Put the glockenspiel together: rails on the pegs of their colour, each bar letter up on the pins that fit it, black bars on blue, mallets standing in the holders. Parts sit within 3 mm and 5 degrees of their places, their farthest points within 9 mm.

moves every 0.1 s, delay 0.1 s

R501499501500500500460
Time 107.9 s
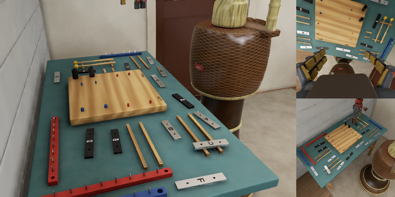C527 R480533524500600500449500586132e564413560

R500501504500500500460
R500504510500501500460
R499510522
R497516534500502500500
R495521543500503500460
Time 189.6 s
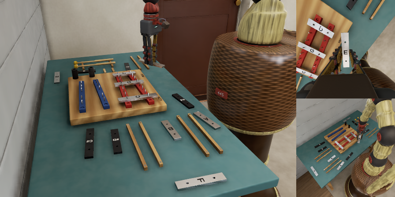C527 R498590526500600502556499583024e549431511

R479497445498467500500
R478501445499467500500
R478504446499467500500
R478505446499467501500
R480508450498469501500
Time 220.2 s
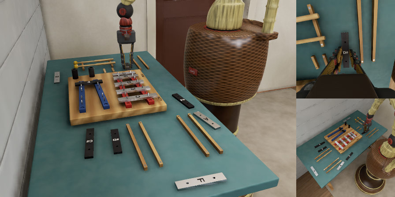C527 R469614580499600500599501517024e512451572

hold
hold
R501493500
R501485499500499500500
R500474494500497500500
R499467486500494499500
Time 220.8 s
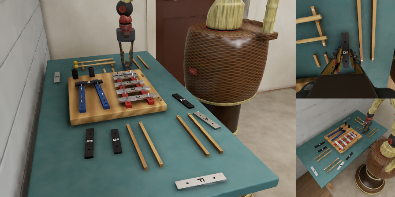C527 R468609579499600500598501519024e515447570

R495464473500488500500
R492466461500483500500
R491469455500481499500
R490472453500480499500
R490480450499479500500
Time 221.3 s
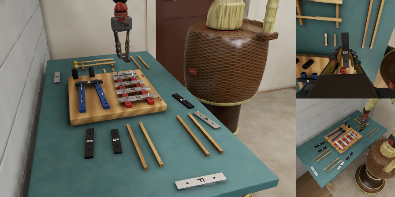C527 R464592560500600501589500545024e522436558

R489488447499477500500
R489495446499476500500
R488497446499476500500
R489498446499476500500
R489498445499476500500
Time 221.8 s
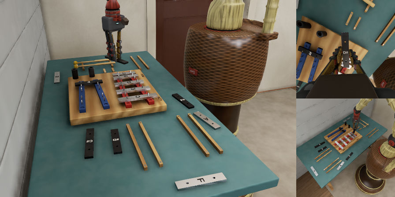C527 R458588533500600501563499578024e521437544

R488500445499476500500
R488501445499476500500
R488502446499476500500
R489502446499476500500
R488502446499477501500
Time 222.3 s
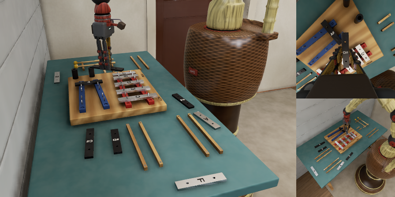C527 R452589504500600501525499597024e517443529

R488503446499477501500
R489504447499476500500
R489505447499476500500
R490507452499479500500
R491509459499482501500
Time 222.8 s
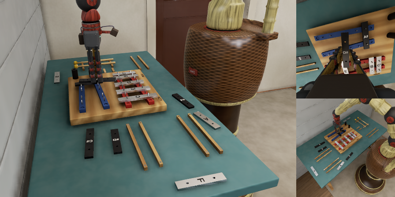C527 R446591477500600501484499599024e513452514

R494511473499488501500
R497512486499493501500
R499508496
hold
hold
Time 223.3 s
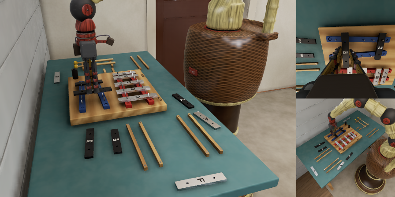C527 R444596468499600500472500596024e511458510

hold
hold
hold
R500499502
hold
R500499502
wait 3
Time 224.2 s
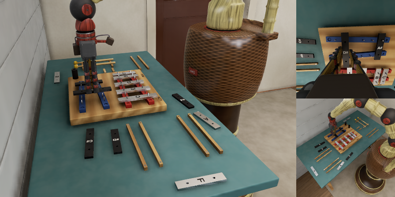C527 R444596469499600500472500596024e511458510

R500499500
R499500499500500499500
R499501499
R499503500
R500504501
R501505501
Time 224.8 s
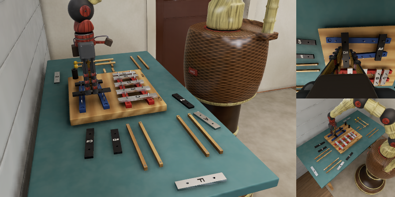C527 R443598468500600500472500596024e510459509

R501505501
R501505501
R500504501
R500504501
R500504501
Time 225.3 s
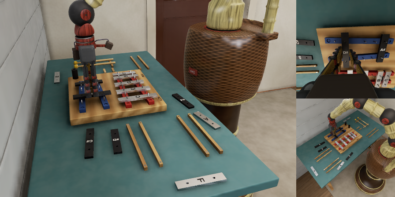C527 R443600468500600500472500596024e509461509

R501505501
R501504501500500500510
R501501501500500500507
hold
hold
